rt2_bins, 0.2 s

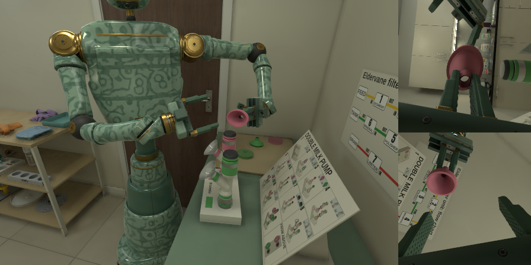R 380 213 1164, -3 98 19, -71 -15 69, 96. L 365 347 1130, 57 -82 9, 20 3 -98, 16. Base. Camera 976 12 1366, -88 25 -40, 27 96 0

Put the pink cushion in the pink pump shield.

0 128 128 128 128 128 128 33 122 108 142 148 65 118 228 128 128 128
